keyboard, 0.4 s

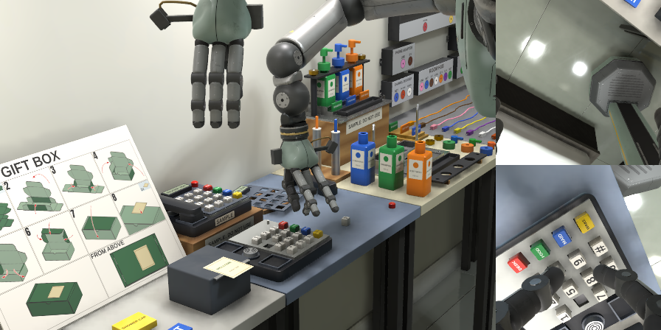R 91 640 1650, 6 99 -12, 45 -14 -88, 24, tips 0 -21 145, 23 100 131, 0 20 147, -23 101 130. L -39 271 1100, 0 100 0, 16 0 99, 126, tips 0 76 145, 23 -74 147, 0 -74 147, -23 -74 147. Base. Camera 743, -1 31 95, 100 3 0

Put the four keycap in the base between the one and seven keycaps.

R> d57 f4 w70 e30 index 0 2 -2
